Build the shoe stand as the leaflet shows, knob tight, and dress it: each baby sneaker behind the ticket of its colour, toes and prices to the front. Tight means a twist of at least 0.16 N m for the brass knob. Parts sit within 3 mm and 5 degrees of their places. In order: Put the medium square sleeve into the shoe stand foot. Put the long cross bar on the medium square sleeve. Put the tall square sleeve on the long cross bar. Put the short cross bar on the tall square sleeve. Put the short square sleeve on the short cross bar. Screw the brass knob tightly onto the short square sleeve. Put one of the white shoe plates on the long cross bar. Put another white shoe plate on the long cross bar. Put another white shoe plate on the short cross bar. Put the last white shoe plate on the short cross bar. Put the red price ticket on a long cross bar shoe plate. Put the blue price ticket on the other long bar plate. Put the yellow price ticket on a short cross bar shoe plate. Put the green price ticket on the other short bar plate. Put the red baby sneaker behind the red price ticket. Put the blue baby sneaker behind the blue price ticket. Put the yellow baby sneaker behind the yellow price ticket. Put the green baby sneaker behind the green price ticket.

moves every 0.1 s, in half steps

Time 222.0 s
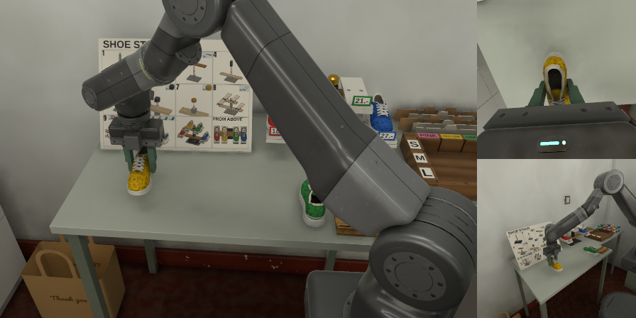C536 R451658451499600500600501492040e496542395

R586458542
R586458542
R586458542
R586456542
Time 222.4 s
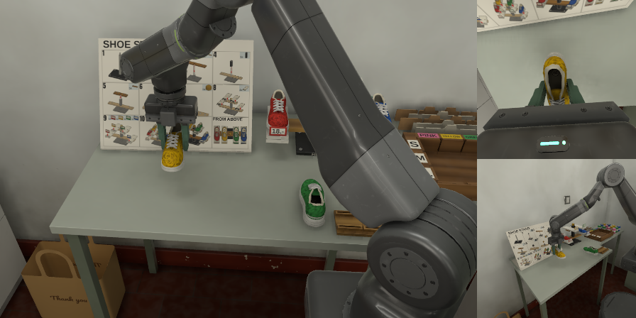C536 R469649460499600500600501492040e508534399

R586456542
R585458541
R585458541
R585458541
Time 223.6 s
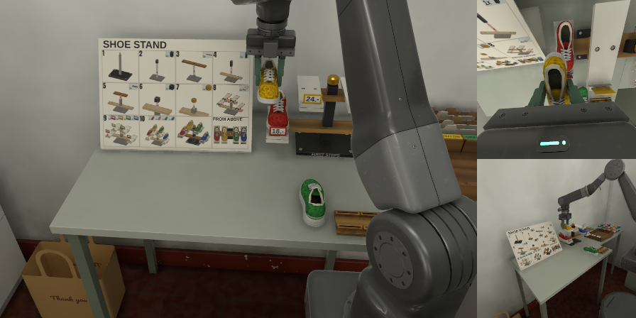C536 R525622490499600500600501492040e540523407

R585458541
R585460541
R585472541
R579488538
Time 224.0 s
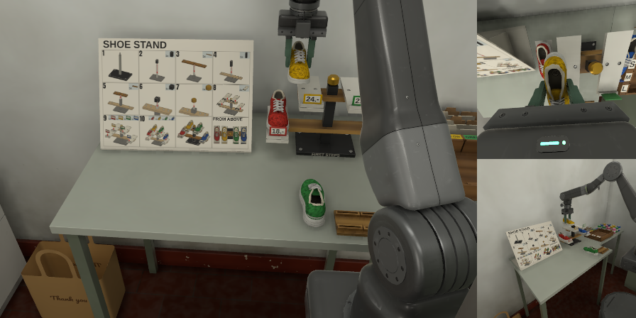C536 R544615499499600500600501492040e548524411

R559518528
R537542516
R517544505
R506528500
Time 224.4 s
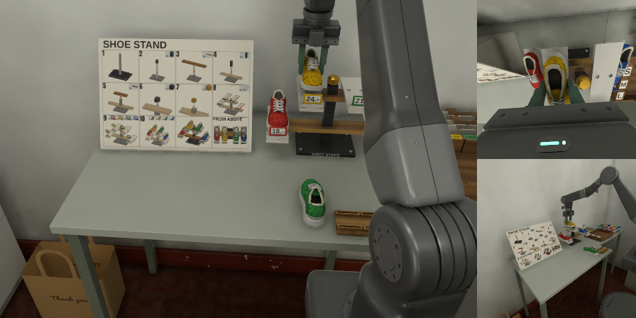C536 R551622503500600500600500492040e552528416

R500514497
hold
hold
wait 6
R500506497
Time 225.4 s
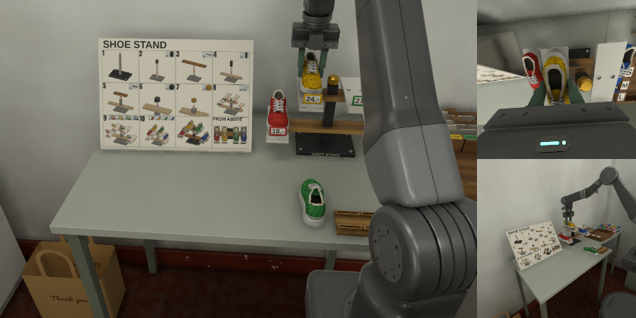C536 R551624502500600500600500492040e551529417

R500512497499500501500
R501514499
R501510499
R500506497
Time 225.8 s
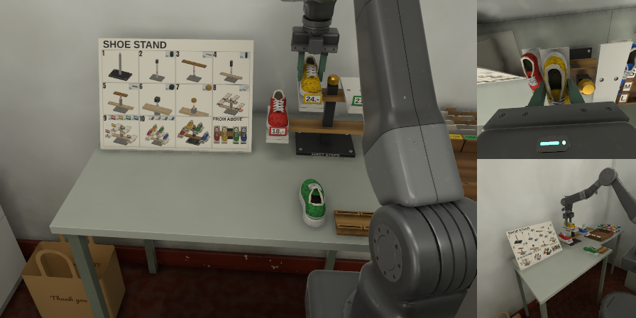C536 R551627503499600499600501492040e551530418

R500504497
hold
R501500499
hold
hold
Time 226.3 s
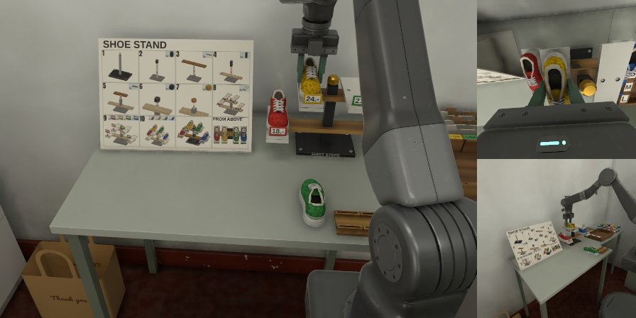C536 R551628503499600499600501492040e551530418

hold
R501498499501500501515
hold
hold
R500498497
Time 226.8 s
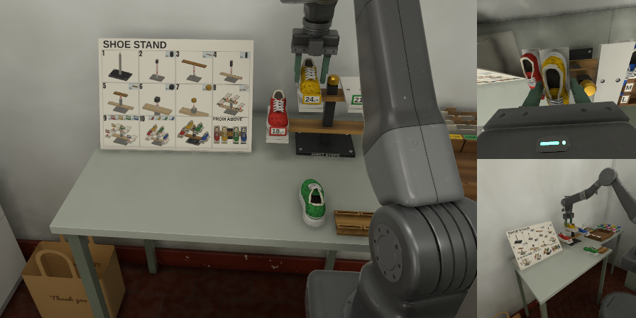C536 R551628503499600500600501492055e551530418

R500490497
R500474497
R501456499
R501444499
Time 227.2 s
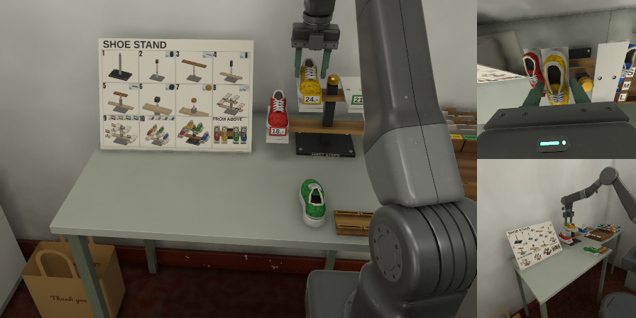C536 R551623502499600500600501492055e552528417

R501438490500490500513
R500440473500470500500
R499454460500452500500
R498482452500440500500
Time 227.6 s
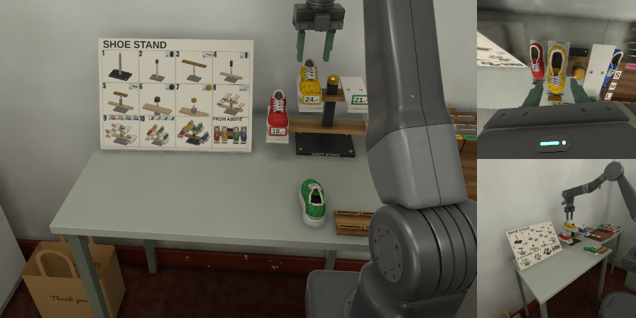C536 R550611499499600500600501508055e553522410

R501502449500434500500
R499510448500434500500
R499512448500434500500
R499512448501434499500
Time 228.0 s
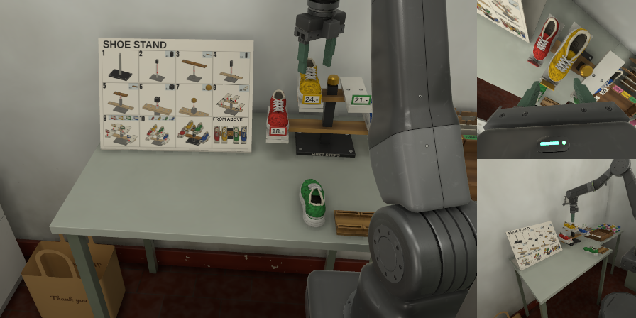C536 R550612488499600499584502554068e553517402

R499510448501434499500
R499510448500434500500
R499512448500434500500
R499512448500434500500
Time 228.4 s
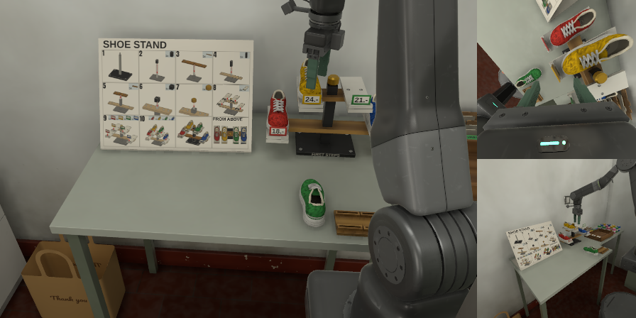C536 R550615476499600499541501591068e554512395

R499510448500434500500
R499510448500434500500
R498510449500434500500
R499512448500434500500
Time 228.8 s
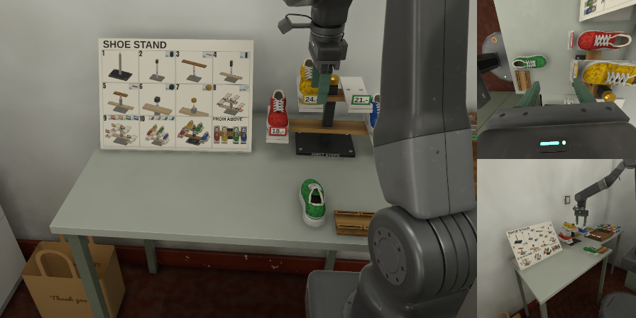C536 R550618465500600499492501600068e554509387

R499512448500434500500
R499510448500434500500
R499510448500434500500
R499512448500434500500
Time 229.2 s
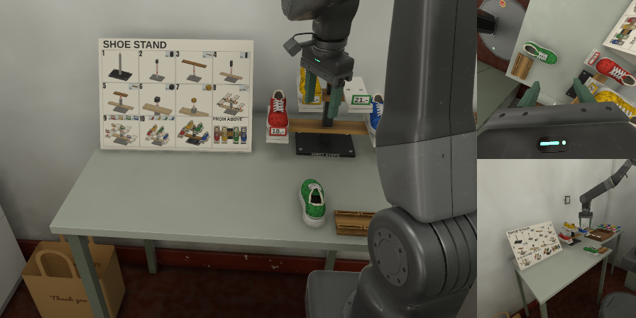C536 R549621453500600499444501583068e555506380

R499514448500434500500
R498518449500434500500
R498526449500434500500
R499536448500434500500
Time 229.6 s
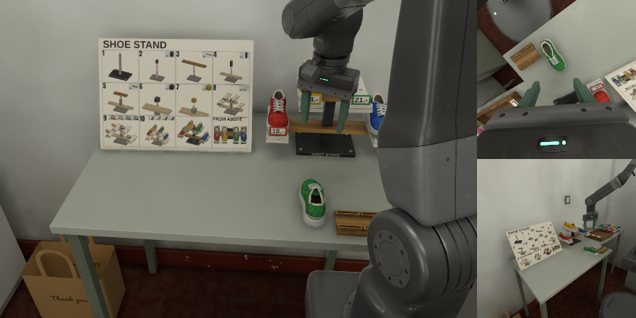C536 R549625442501600499411501545068e555504375

R500550453500442500500
R500564462500452500500
R500572473500466500500
R501574487500482500500
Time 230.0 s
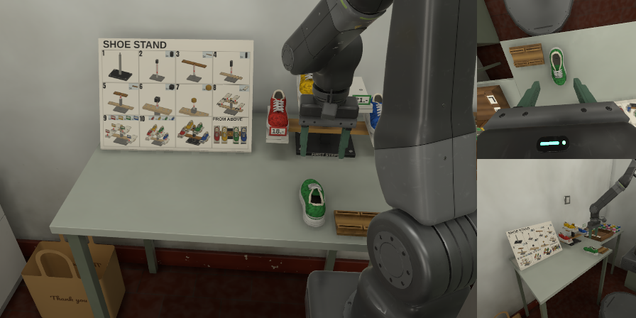C536 R549639434501600500400501510068e552506379

R501574496
R501572499
R501558499501500501500
R500540497
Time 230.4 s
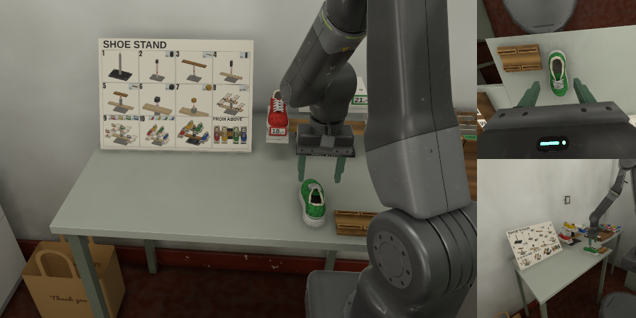C536 R549654433501600499400501507068e547512393

R500520497
R500506500500500500500
hold
hold
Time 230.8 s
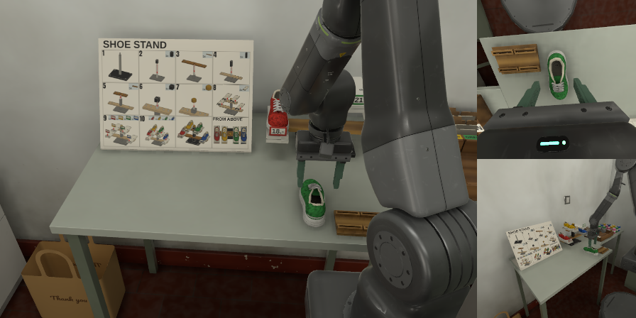C536 R549657433501600500400501507068e546514396

hold
hold
R499512499501502501496
R499526499
R500540500501502501500
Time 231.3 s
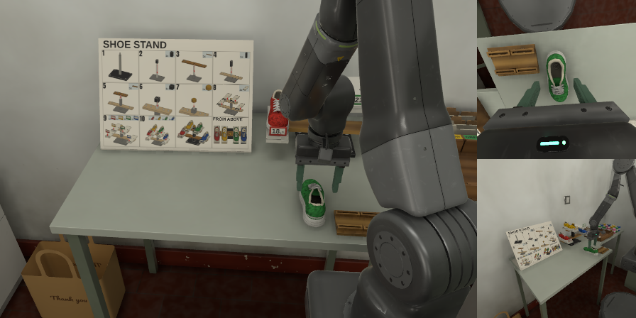C536 R549661433500600500400500508065e545516398

R500548500
R500544500
R501536499
R501526499
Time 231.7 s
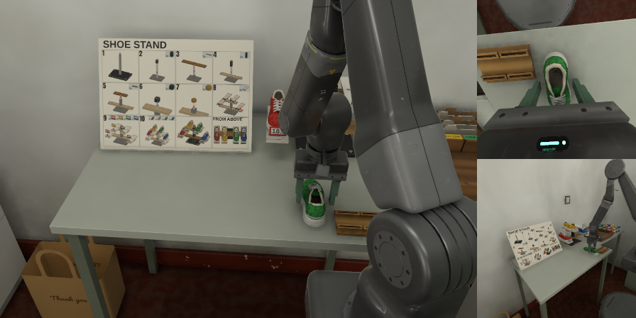C536 R549670433500600500400500508064e542523407

R501516499
hold
R500500497
R500500497500500500496
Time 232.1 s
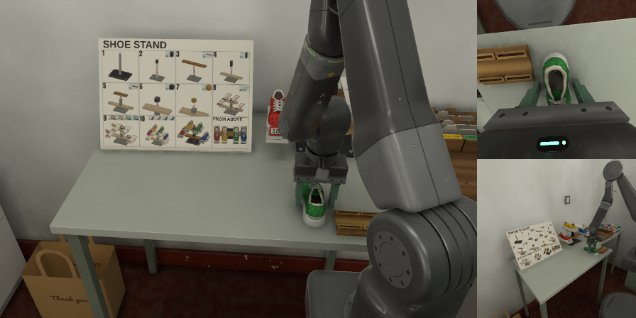C536 R549672433500600500400500508064e541524409

hold
hold
hold
R501498499500500500496
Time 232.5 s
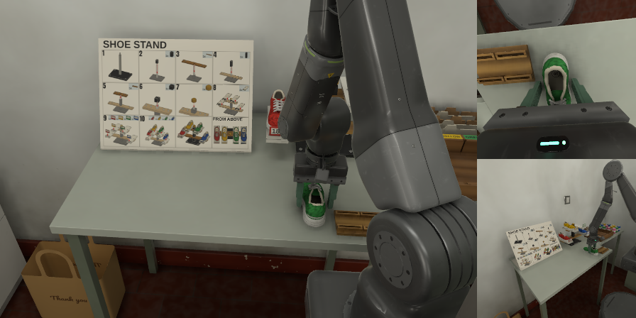C536 R549672433500600500400500508056e541524409

hold
R500498500500500500496
hold
R501498499500500500496
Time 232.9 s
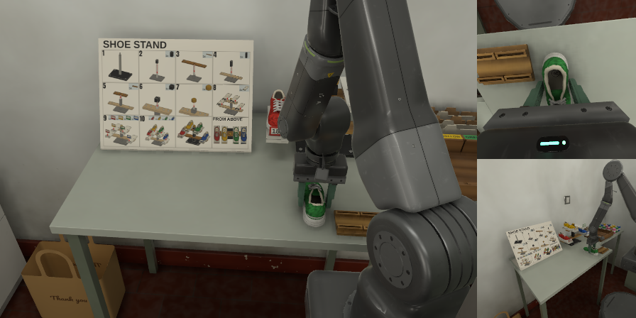C536 R549672434500600500400500508048e541524409

hold
R501500499501500501496
hold
R501500499500500500496
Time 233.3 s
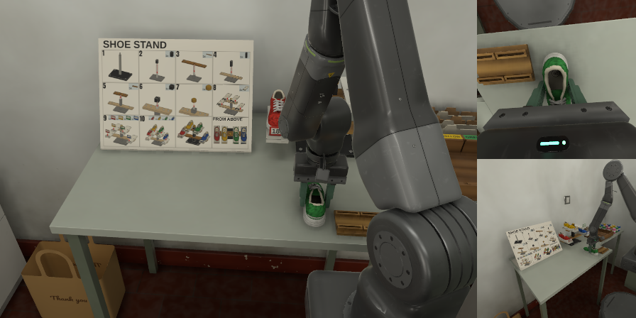C536 R549672434500600500400499508044e541524409

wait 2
R501500499500500500496
R501500499500500500496
R501500499500500500506
hold
R501496499500500500506
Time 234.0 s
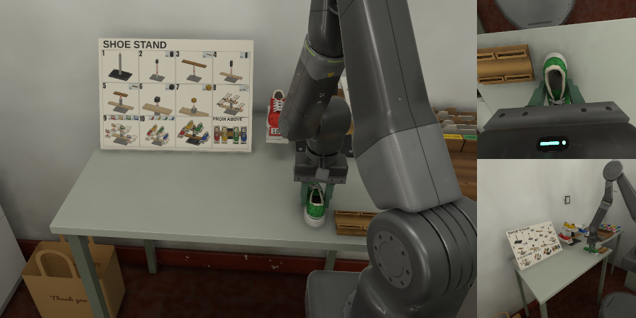C536 R549672434500600500400500508041e541524409

R501482499
R501464499
R500436497500500500506
R500412497
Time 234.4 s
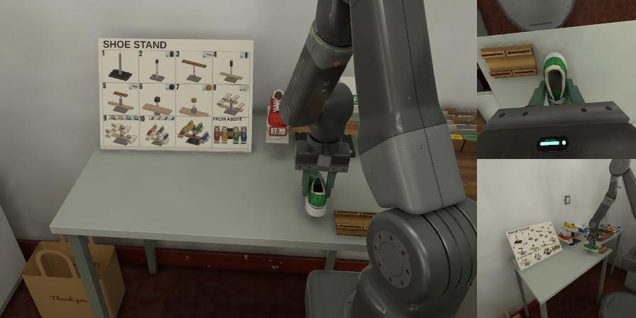C536 R549661434500600500400500508040e544518402

R501400499
R501398501500502500500
R503396503500508500500
R506398508500516500500
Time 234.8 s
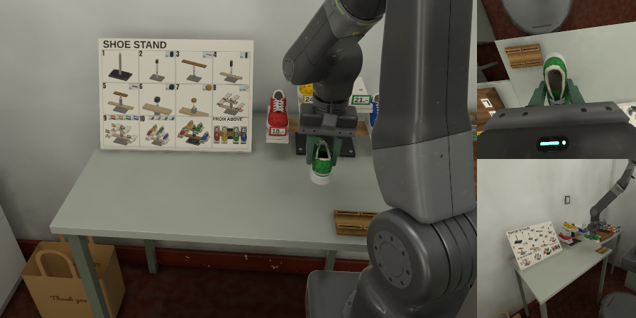C536 R549642434500600501401500511040e552507381

R512408525500534500500
R518420539499550499500
R521440544499560499500
R523456546500564500500
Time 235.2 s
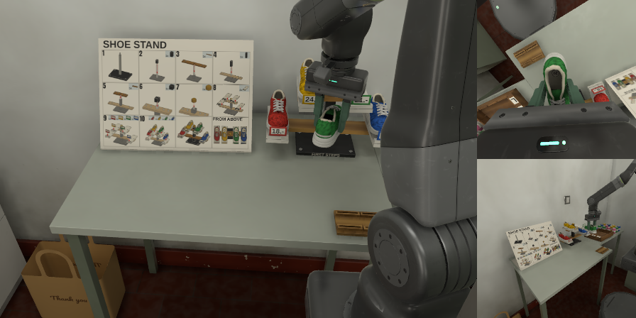C536 R553623443500600500413500550040e557503373

R523470546500564500500
R522478547500564500500
R522484547500564500500
R523488546500564500500
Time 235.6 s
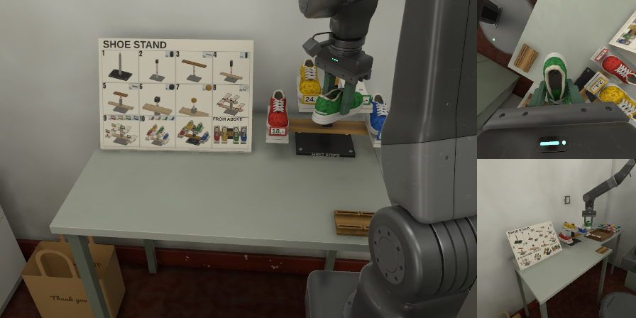C536 R558618453500600500447500585040e558505378

R524490547500564500500
R523490546501564499500
R523490546501564499500
R521490544500564500500
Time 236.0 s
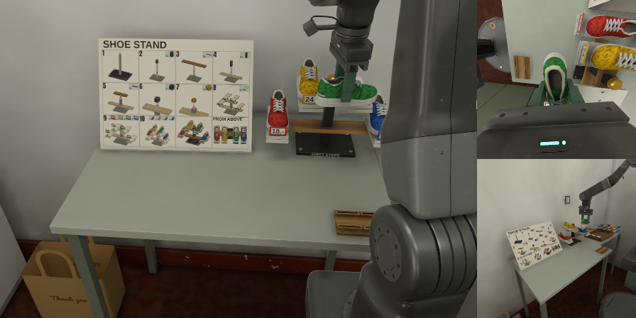C536 R563616464500600500494500600040e559507385

R523490546500564500500
R523490546500564500500
R523490546500564500500
R523490546501564501500
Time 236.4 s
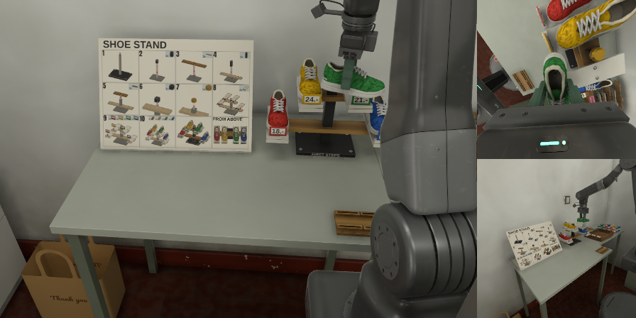C536 R568615475500600499542501591040e560511393

R521490544503564500500
R523488543501564499500
R521488544500564500500
R523490546500564500500
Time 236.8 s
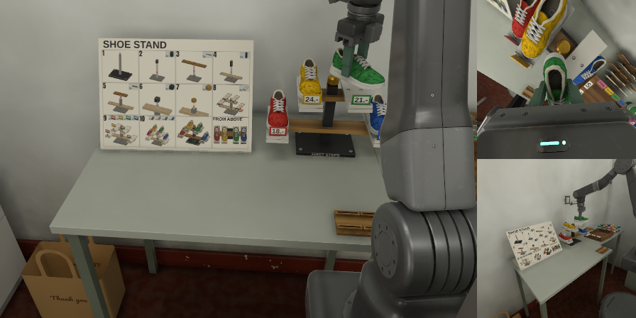C536 R572613484500600500576500565040e562515400

R523492546500566500500
R521496544500566500500
R521506544501564501500
R523520543501560501500
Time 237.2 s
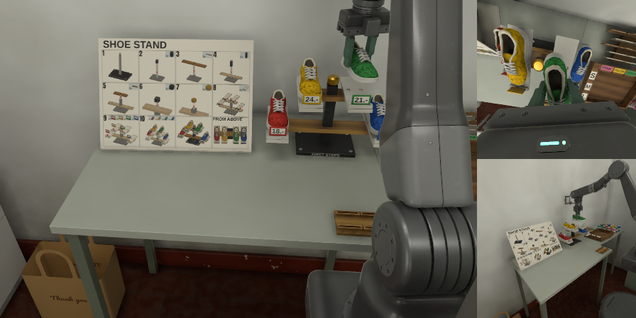C536 R577613496500600500599500515040e564521409

R517538535500550500500
R511550524500536500500
R506544511501518499500
R504528501
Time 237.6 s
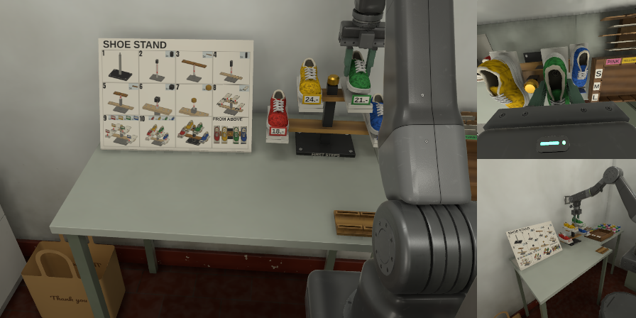C536 R580623500500600500600500492040e565527416

R501512499
R500502497
hold
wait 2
R499506499499502501500
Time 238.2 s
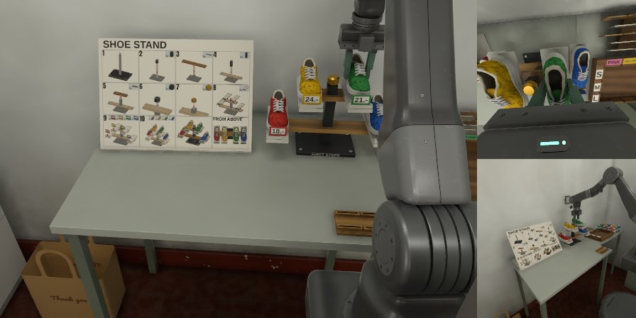C536 R580624500500600500600500493040e565527417

R500514500499504501500
R501514499
R500510497
R500506497
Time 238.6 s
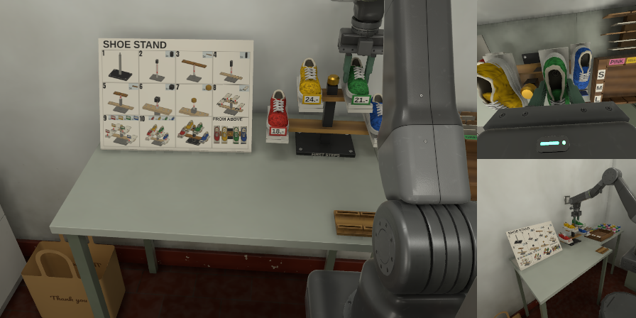C536 R580627500499600499600500491040e565528418

R500506497
hold
hold
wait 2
R500498500500500500506
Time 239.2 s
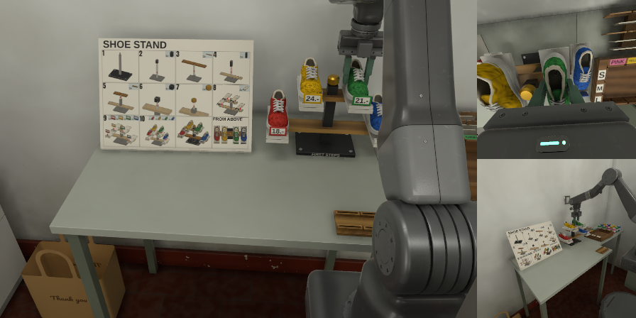C536 R580628500500600499600500491040e565529418

hold
hold
R500498497
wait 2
R500500497500500500515
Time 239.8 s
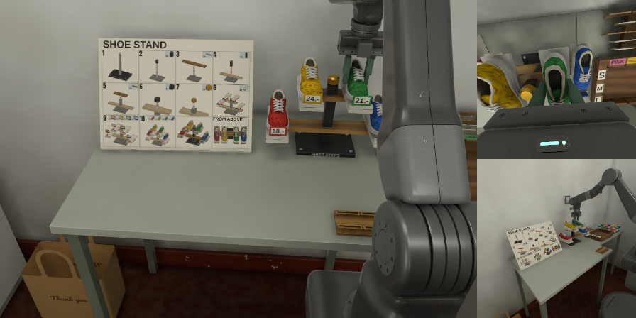C536 R580628500500600499600500491040e565529419

hold
hold
hold
hold
hold
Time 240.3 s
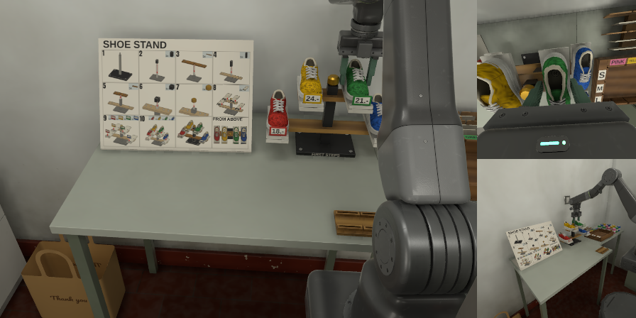C536 R580628500500600499600500491055e565529419

R501494499
R501482499
R500468500
R499454499
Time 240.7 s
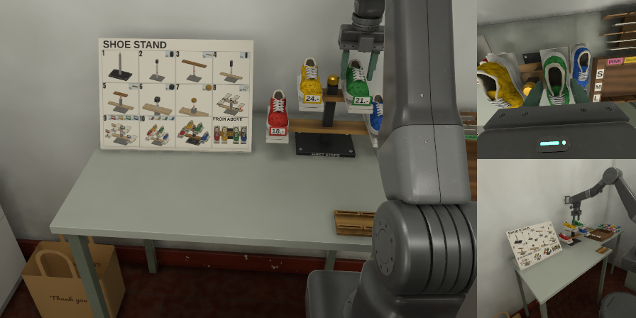C536 R580623500500600499600500491055e565528417

R498444496500500500525
R488432489
R477426481
R468434473
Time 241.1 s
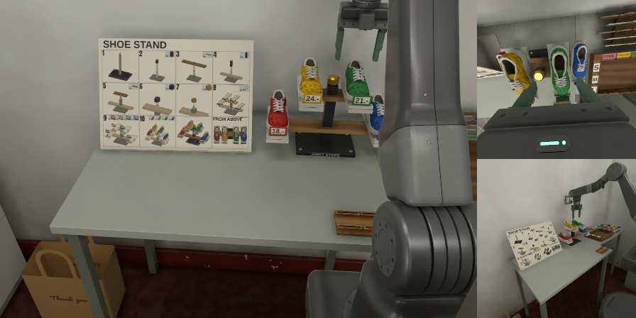C536 R577611499500600499600500491080e564523412

R465448470
R472464477
R484478485
hold
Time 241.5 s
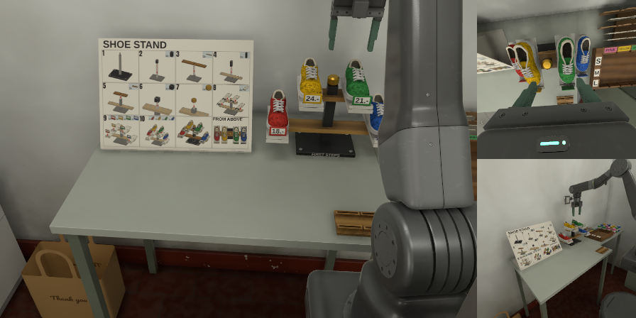C536 R571602494500600499600500491080e562518405

R498496496
hold
hold
hold
R499498480
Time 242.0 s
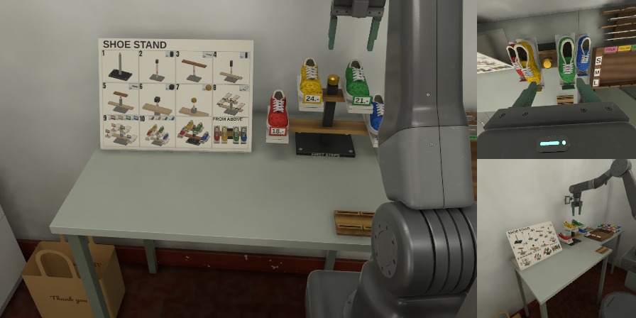C536 R571602493500600499600500491080e561518405

R497496459
R495490429
R492488408
R492488397
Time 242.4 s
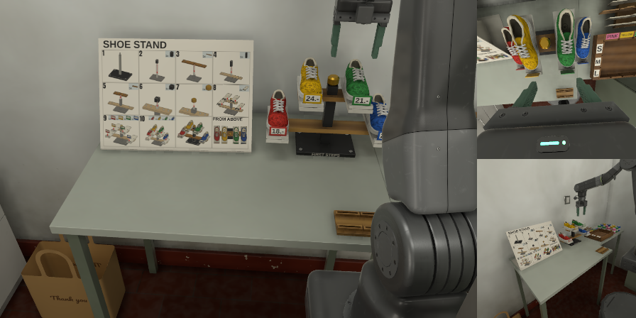C536 R570601480500600500600500491080e562511393

R492490397
R492490405
R494490421
R495494444
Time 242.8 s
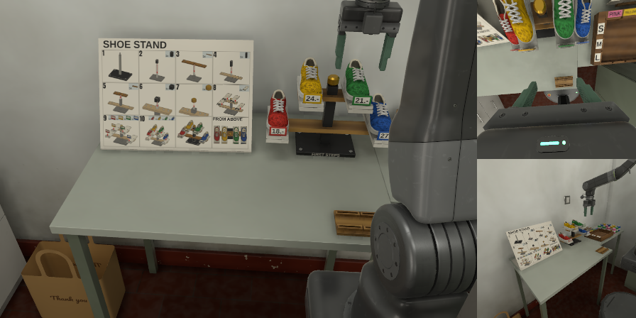C536 R568598458500600500600500491080e562504375

R497496465
R499498483
hold
hold
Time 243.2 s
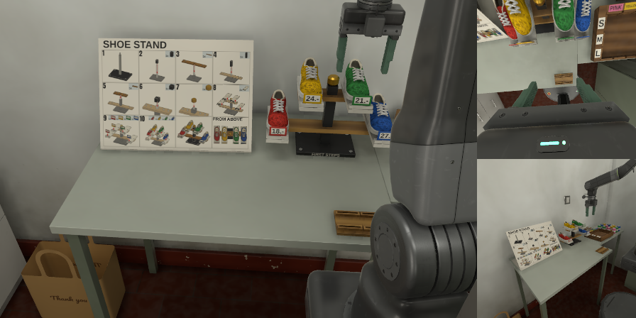C536 R568598455500600499600500491080e563502371

hold
hold
hold
hold
